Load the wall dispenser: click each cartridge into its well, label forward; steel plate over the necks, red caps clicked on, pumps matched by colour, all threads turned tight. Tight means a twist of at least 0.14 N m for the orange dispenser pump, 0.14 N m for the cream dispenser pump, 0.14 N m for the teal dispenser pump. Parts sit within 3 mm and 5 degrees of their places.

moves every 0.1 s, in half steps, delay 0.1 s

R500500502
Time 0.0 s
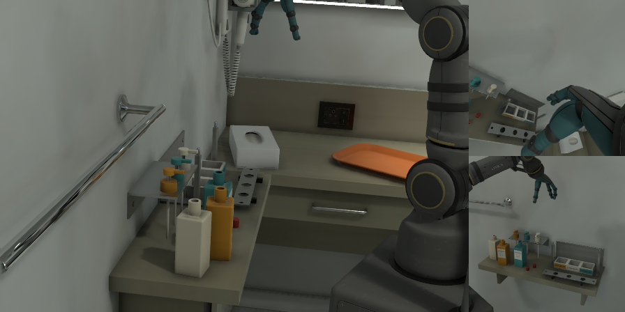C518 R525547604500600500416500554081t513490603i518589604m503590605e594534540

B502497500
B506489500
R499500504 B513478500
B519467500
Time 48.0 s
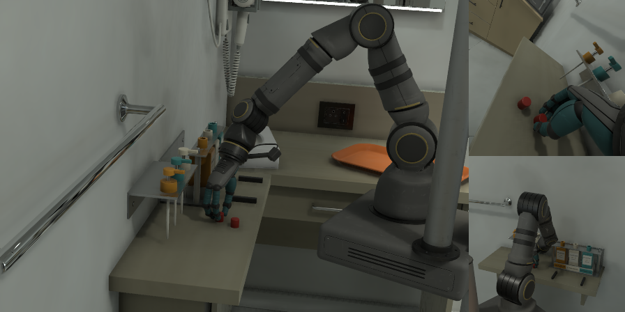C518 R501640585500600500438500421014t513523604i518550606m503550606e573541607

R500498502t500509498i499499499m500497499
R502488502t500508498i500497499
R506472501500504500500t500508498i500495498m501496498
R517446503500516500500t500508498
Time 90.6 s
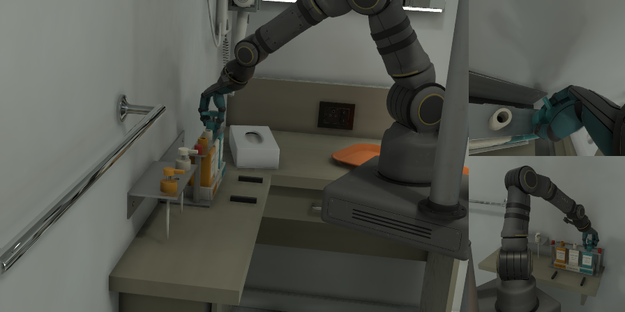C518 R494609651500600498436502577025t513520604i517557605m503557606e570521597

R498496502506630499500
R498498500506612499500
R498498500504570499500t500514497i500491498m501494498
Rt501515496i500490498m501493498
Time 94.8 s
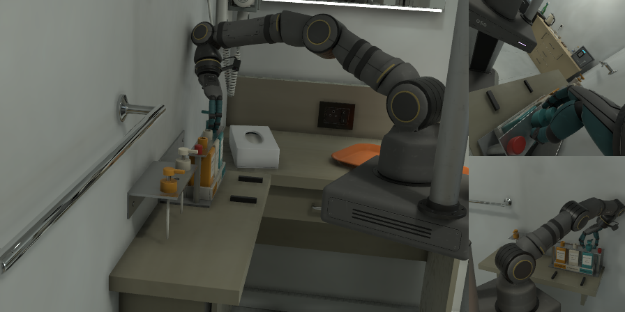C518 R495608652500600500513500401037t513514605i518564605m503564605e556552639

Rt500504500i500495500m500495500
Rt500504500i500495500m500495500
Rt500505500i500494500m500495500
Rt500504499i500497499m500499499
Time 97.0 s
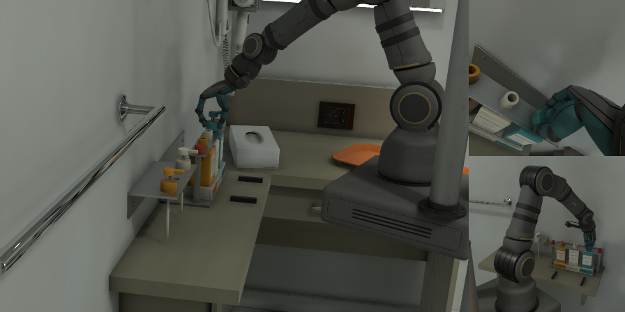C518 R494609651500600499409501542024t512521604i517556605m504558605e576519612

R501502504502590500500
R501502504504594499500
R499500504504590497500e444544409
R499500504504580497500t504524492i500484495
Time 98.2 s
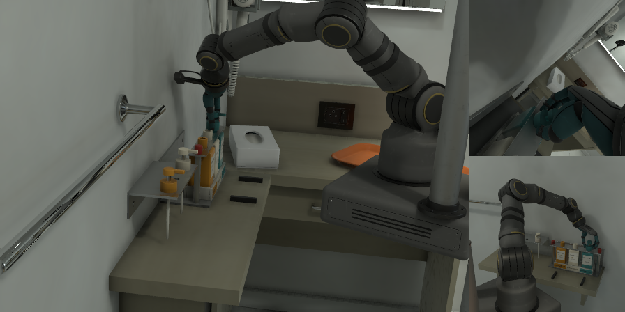C518 R493609652499600500511500599023t506521604i519554605m503559605e555536583

R502498502500500500500t515525491
hold
Rt516526491i498487495
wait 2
Rt506515496i499492498m500493498
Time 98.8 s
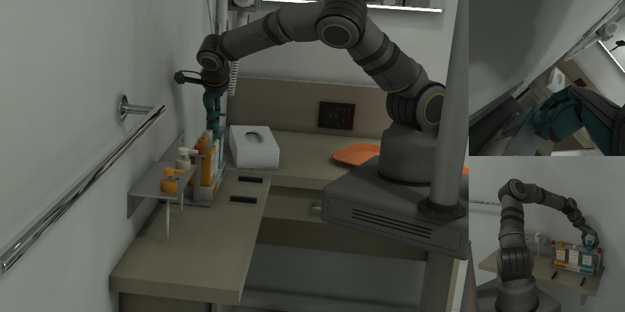C518 R493609652499600500511500599022t512522604i519554605m503559605e555536583

Rt491497500i500500501m500499500
R504496499500500498500t487490502i501503501m501501500
R504494499t488491501i501504500m501502500
R504484499t490493500i500504500m500502500
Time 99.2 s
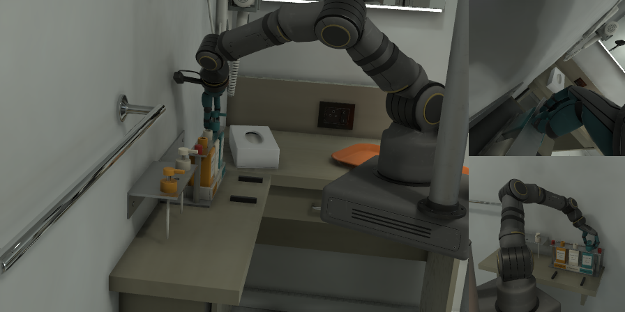C518 R493609652499600500511500599020t518524604i519554605m502559606e554536583

R502470502i500503500m500502500
R500450502t497492500i500509500m500507500
R500434502498496500500t501489500i499514500m500512500
R499422496498476500500t503490501m500509500
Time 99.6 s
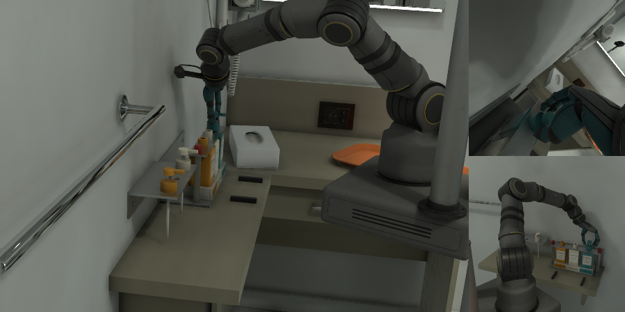C518 R493604652500600500511500599032t509516604i519559605m503563606e556535584

R500416488500450500500
R495416468500422500500t502498500
R491424449500404500500t502500500m501500500
R488446433500394500500
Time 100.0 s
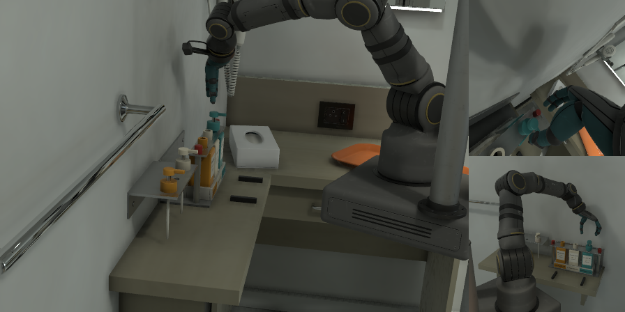C518 R493590649500600500486500599052t511507605i518571605m503572606e566526586

R486468423500392500500
R485488419500392500500
R487500417500392500500
R488508421498390500500
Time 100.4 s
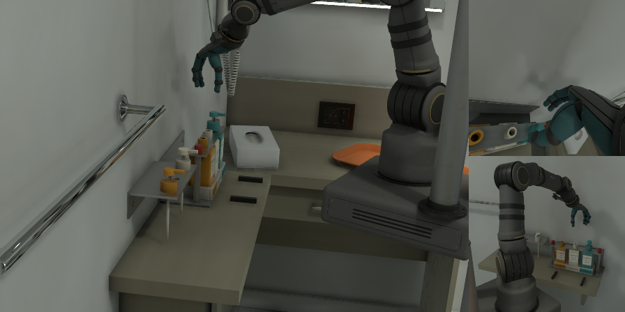C518 R490583636500600500428500569052t513507605i518571605m504572606e583516595

R486514423498390500500
R487518427498390500500
R485522428498392500500
R485524428498390500500
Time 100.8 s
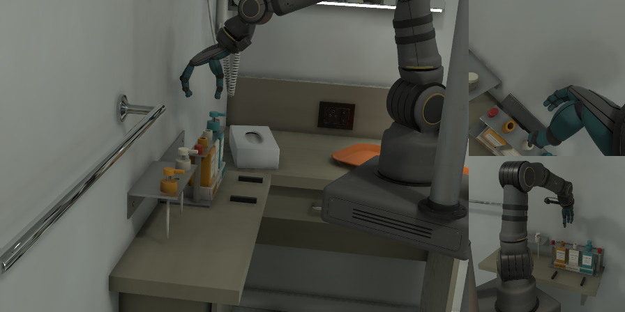C518 R488585622501600501400501509052t513507605i518571605m504572606e586515600

R484528426498390500500
R484532424496390501500
R484536422496390499500e416538497
R485540419496390499500e409548496
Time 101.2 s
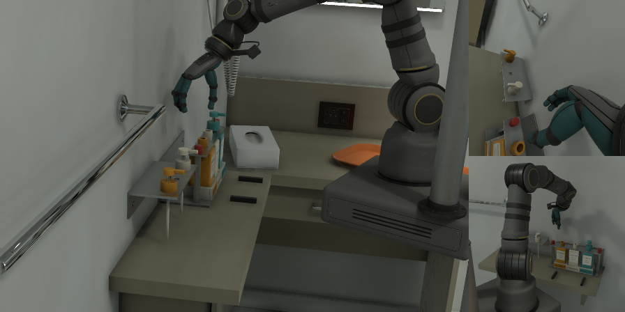C518 R486589608500600502417501445052t513507605i518571605m504572606e576518601

R485542417498392498500e411556494
R487544419498402500500e419560494
R489542427498416500500
R490532445498440500500
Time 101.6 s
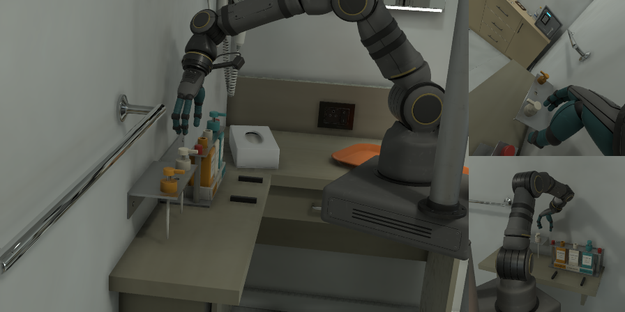C518 R483597593500600501468501405052t513507605i518571605m504572606e561527600

R494522462498462500500
R498512480500482500500
hold
R500500500500498500500
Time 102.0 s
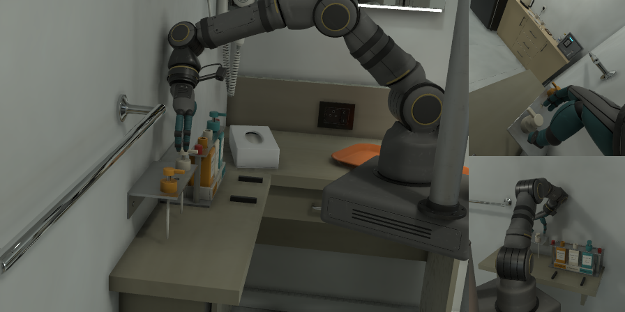C518 R482601585500600500497500400052t513507605i518571605m504572606e554534599

hold
hold
R500508502t500503500i499497500m500497500
R500520502t500505500i499495500m500495500
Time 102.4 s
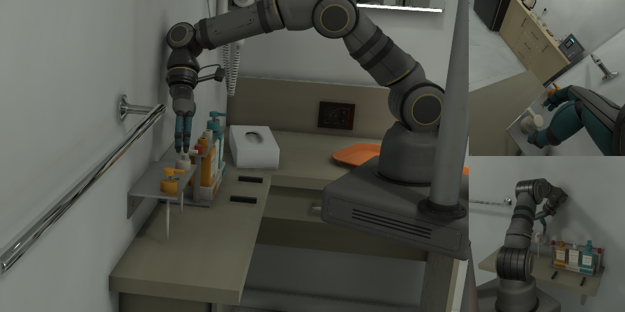C518 R481602585500600500498500400052t513507605i518571605m504572606e553534599

R500536502498500500500i500495500m500495500
R501544504t500505500i500495500m500494500
R501542504t500504500i500495500m500494500
R500534502t500504500i500495500m500494500
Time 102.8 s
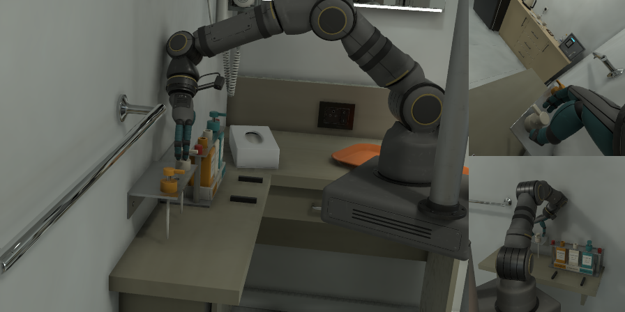C518 R481607585500600500498500400042t513512605i518566605m504566606e552536599

R500520502t500504500i500495500m500494500
Rt500504500i500495500m500494500
Rt500504500i500495500m500494500
Rt500504500i500495500m500494500
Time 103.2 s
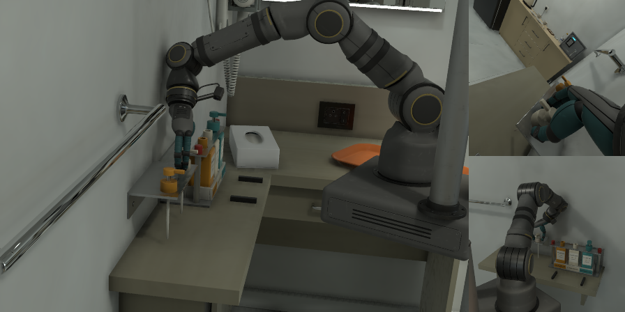C518 R481612585500600500498500400031t513516605i518560605m504559606e551537599

Rt499500500i500495500m500499499
Rt500504499i500498499m500498498
Rt500512497i500495498m500496498
Rt502518495i500492497m500494498
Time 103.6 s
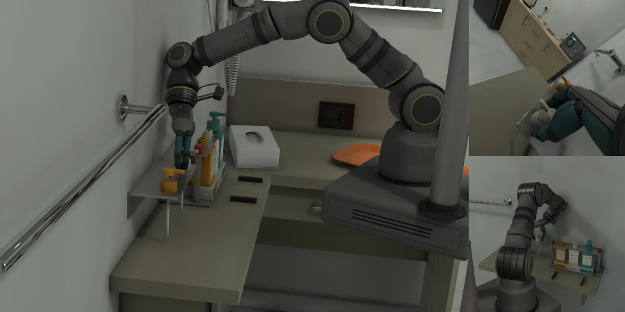C518 R481612585500600500498500400028t513516605i518556605m504556605e551537599

Rt501518496
Ri499490497m500493498
R503498504
Rt501516496
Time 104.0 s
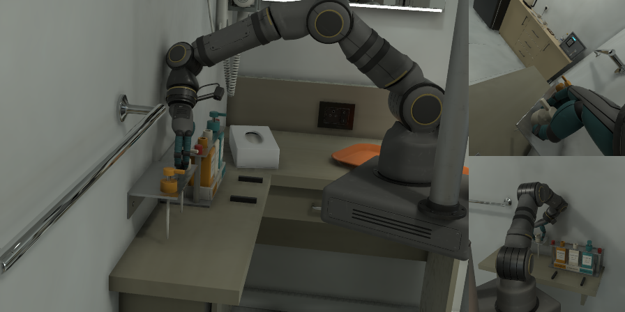C518 R481612585500600500498500400025t513519604i518557605m504556605e551537599

hold
hold
R500486502
R500470502
